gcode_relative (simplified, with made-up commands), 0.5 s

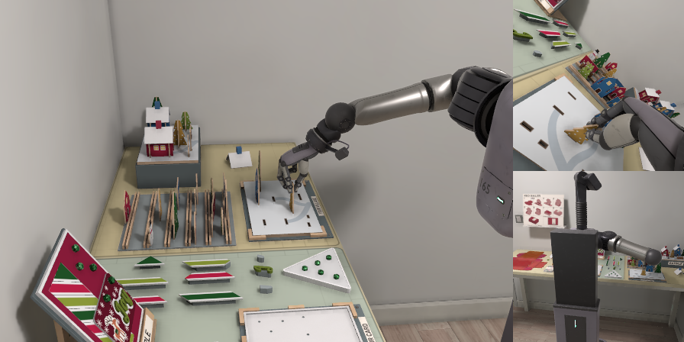R 348 -425 66, 5 1 -100, 99 -11 5, 0, tips 12 31 104, 19 41 105, 7 43 105, -9 36 47. Base. Camera 550 622 614, -10 -90 -43, -99 11 1

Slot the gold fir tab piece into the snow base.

G91 G1 X0.8 Y0.2 Z24.1 A0.0 B0.0 C0.0 S16.9
M100 (thumb) -0.6 -15.0 2.3
M100 (index) 0.2 12.6 1.1
M100 (middle) 0.2 13.4 1.1
M100 (ring) 0.0 -1.0 3.1
